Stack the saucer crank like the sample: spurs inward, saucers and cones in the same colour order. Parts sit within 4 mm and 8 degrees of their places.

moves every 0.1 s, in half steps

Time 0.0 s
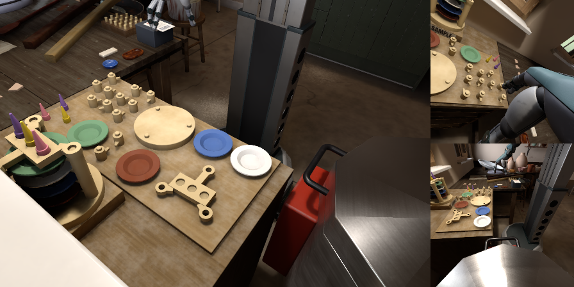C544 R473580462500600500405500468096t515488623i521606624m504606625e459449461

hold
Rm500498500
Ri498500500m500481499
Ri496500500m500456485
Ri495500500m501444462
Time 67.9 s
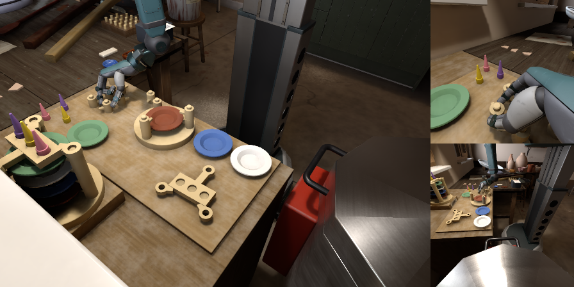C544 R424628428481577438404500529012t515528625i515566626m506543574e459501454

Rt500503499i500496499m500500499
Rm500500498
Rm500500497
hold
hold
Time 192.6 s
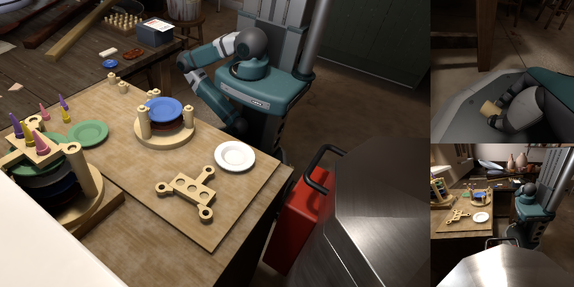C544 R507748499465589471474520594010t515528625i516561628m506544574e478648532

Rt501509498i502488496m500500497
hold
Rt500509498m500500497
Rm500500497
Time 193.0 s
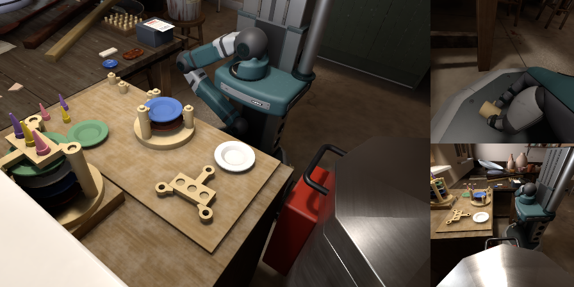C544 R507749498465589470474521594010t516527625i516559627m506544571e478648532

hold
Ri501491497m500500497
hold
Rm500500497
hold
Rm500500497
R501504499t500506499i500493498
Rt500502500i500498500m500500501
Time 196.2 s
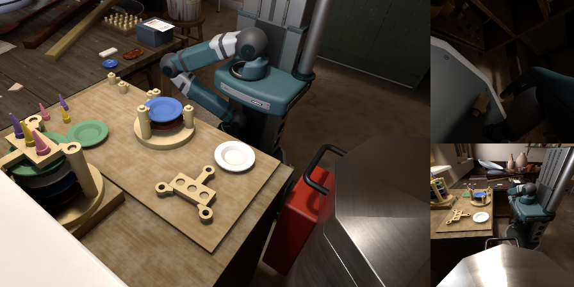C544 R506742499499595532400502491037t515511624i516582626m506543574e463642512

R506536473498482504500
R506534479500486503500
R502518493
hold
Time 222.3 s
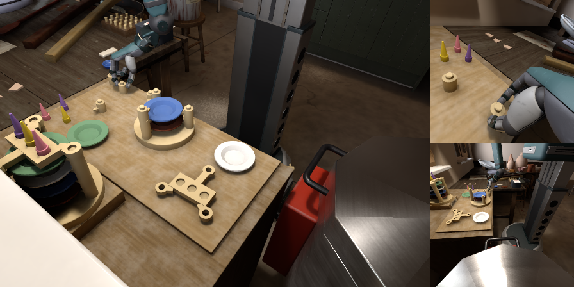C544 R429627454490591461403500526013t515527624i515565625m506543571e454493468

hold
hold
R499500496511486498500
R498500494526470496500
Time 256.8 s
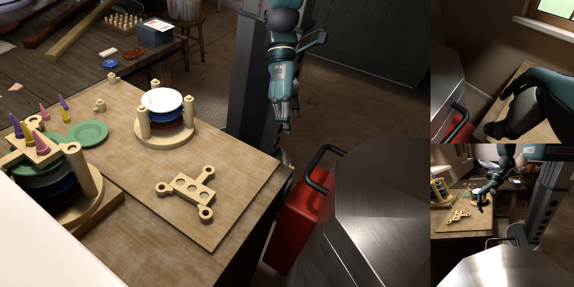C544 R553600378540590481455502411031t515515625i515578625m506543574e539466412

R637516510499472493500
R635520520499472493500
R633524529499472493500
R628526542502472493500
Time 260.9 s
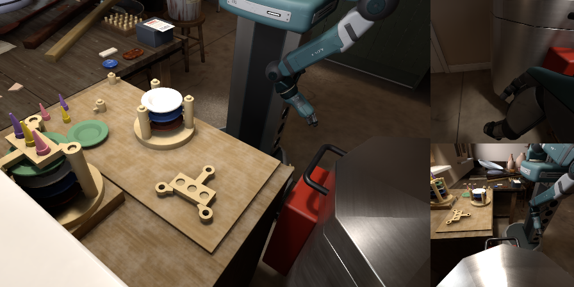C544 R599665463551582527535509407031t515515625i515578625m506543574e608553447

R500540500e500540500
R500538500e500540500
R500540500e500540500
R500542500e500542500
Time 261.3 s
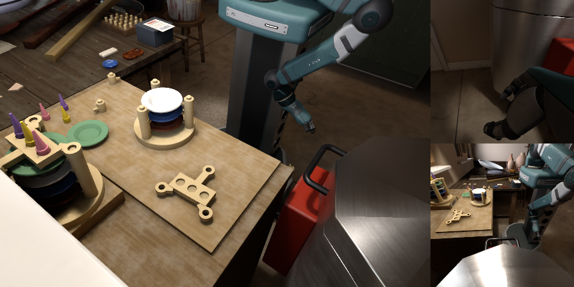C544 R599674463551582527535509407031t515515625i515578625m506543574e608562447

R500542500e500542500
R500542500e500544500
R500542500e500542500
R500540500e500542500
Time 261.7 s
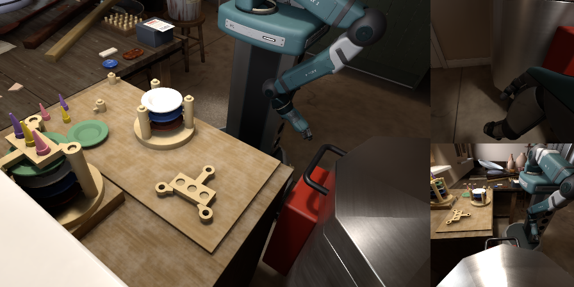C544 R599683463551582527535509407031t515515625i515578625m506543574e608571447

R500544500e500544500
R500544500e500544500
R500542500e500542500
R499544501e500544500
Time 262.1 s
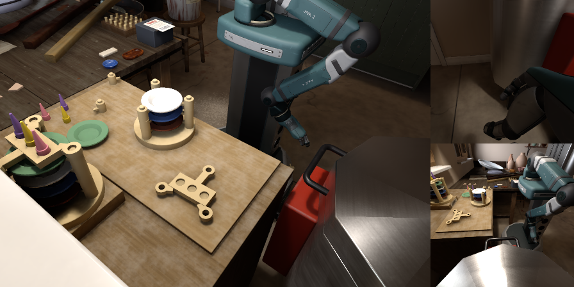C544 R599693462551582527535509407031t515515625i515578625m506543574e608580447

R499544501e500544500
R500540500e500540500
R500538500e500538500
R500538500e500538500
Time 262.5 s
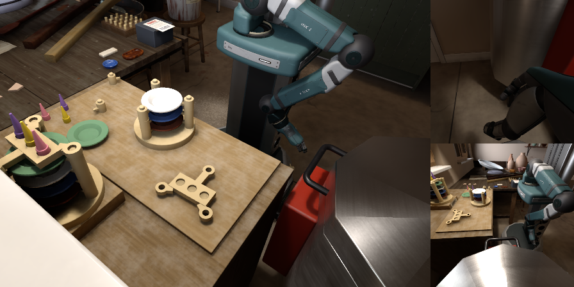C544 R599701463551582527535509407031t515515625i515578625m506543574e608589447

R500538500e500540500
R500542500e500542500
R500540500e500540500
R500538500e500538500
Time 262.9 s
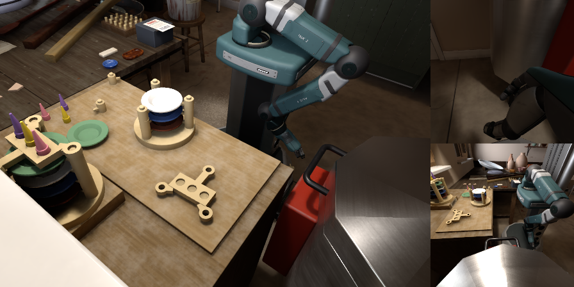C544 R599710463551582527535509407031t515515625i515578625m506543574e608598447

R500538500e500538500
R500540500e500540500
R500540500e500542500
R500542500e500542500
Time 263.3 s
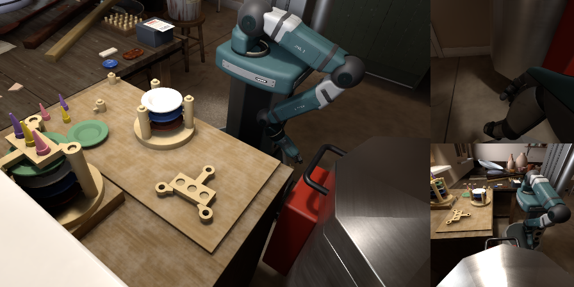C544 R599718463551582527535509407031t515515625i515578625m506543574e608606447

R500540500e500540500
R500538500e500538500
R500540500e500540500
R500540500e500540500
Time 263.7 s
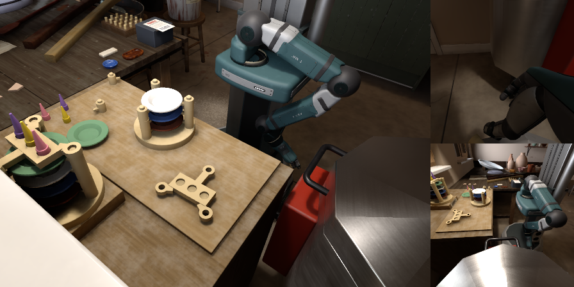C544 R599727462551582527535509407031t515515625i515578625m506543574e608614447

R500538500e500540500
R500538500e501538499
R500534500e501536499
R500528500e501530499
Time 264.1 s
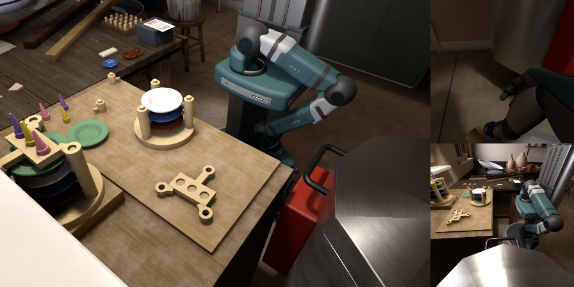C544 R599735462551582527535509407031t515515625i515578625m506543574e608623447

R499522501e501524499
R499516501
hold
R500504500
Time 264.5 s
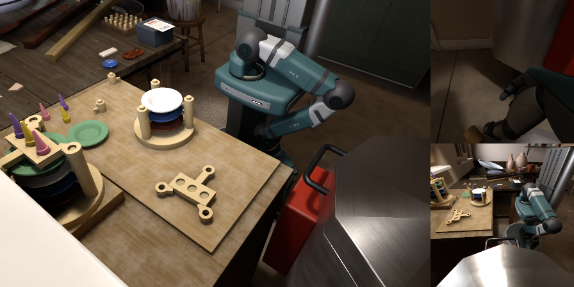C544 R599738463551582527535508407031t515515625i515578625m506543574e608626447

hold
hold
hold
R506504519501492501500
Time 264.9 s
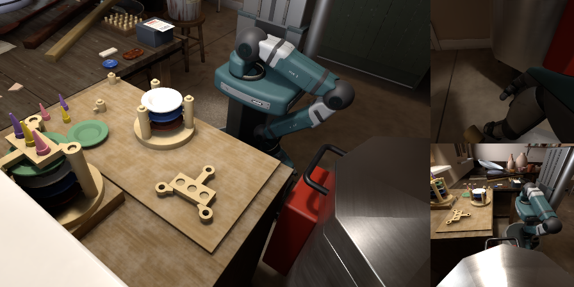C544 R599738463551582527535509407031t515515625i515578625m506543574e608626447

R512508540503482503500
R515510551503478503500
R513510545503480503500
R508506527501488501500
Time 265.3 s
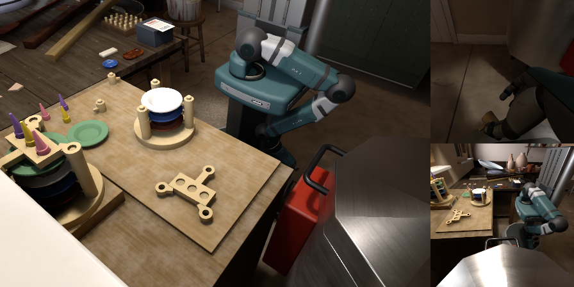C544 R602740472545582535548511413031t515515625i515578625m506543574e613626457

hold
hold
hold
R504500499t500497500i500503500
R507500499
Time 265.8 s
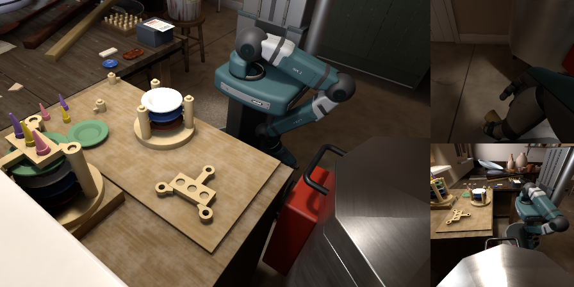C544 R602740473545582535548511413031t515515625i515579625m506543574e614626459

R506500498
hold
hold
hold
R499506501e500506500
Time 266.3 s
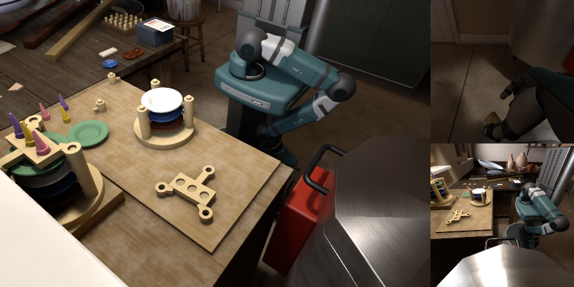C544 R603740472545582535548511413035t515512625i515581625m506543574e614626459

R499518501e500518500
R500534500e500532500
R500542500e500540500
R500538500e501538499
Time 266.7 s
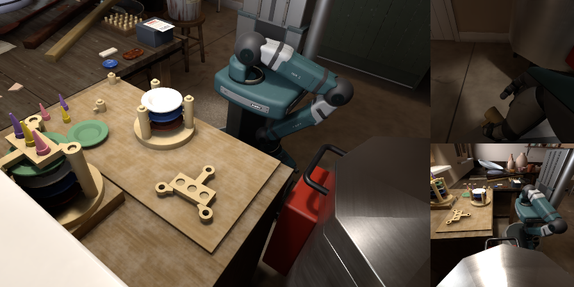C544 R603747473545582535548511413035t515512625i515581625m506543574e614632459

R500524500e503524500
hold
hold
hold
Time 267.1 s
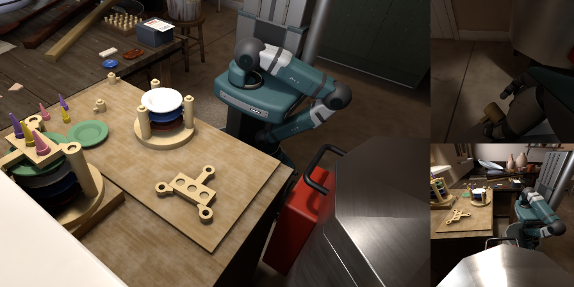C544 R603749473545582535548511413035t515512625i515581625m506543574e614635459

hold
hold
Rt500490500i500510500
Rt500481500i500519500
hold
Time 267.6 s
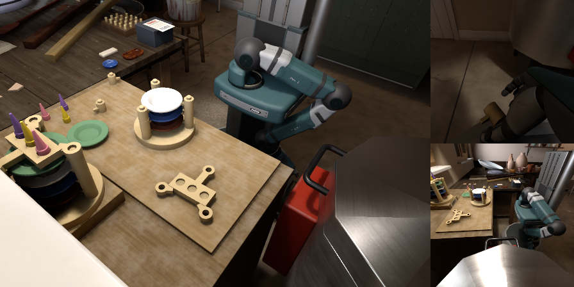C544 R603750473545582535548511413054t515500625i515595626m506543574e614635459

hold
hold
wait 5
R500504500
R500508500t500503500i500494500
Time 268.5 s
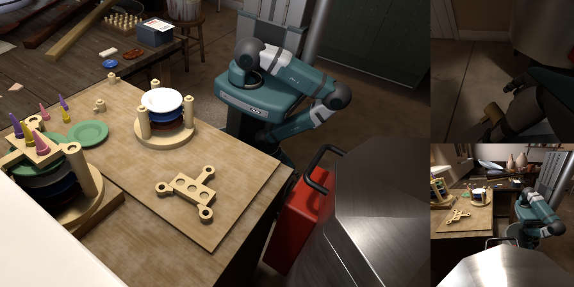C544 R603750473545582535548511413064t515493625i515600625m506543574e614635459

hold
R500502500t500503500
Rt500503500i500495500
Rt500503500i500495500
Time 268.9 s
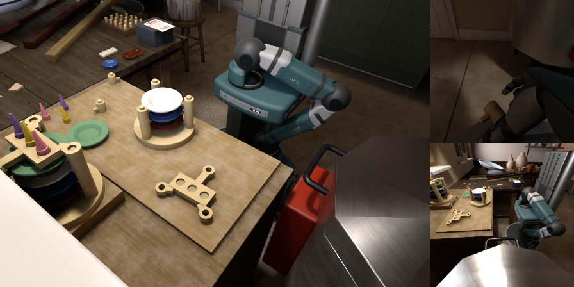C544 R603751473545582535548511413055t515498625i515592625m506543574e614636459

Rt500503500i500495500
Rt500503500i500495500
Ri500495500
Rt500503499i500495500
Ri500495500
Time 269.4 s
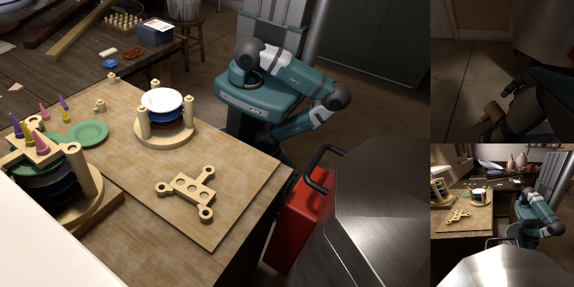C544 R603751473545582535548511413048t515502625i515585625m506543574e614636459

Rt500503500i500495500
Rt500505500i500495500
Rt500506500i500495500
Ri500495500
